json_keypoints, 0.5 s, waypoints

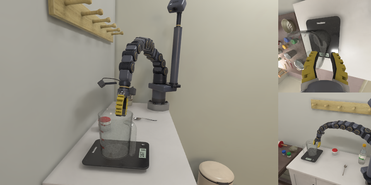R 485 378 991, 22 23 -95, -68 -66 -32, 34. Camera 750 921 1189, -52 -83 -20, -85 53 4
{"arm": {"points": [458.2, 351.2, 1104.9, 503.2, 396.0, 999.6, 466.7, 360.4, 982.6]}}

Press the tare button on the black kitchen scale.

{"arm": {"points": [431.2, 396.4, 1158.8, 455.4, 419.1, 1043.0, 440.0, 406.9, 1039.2]}}
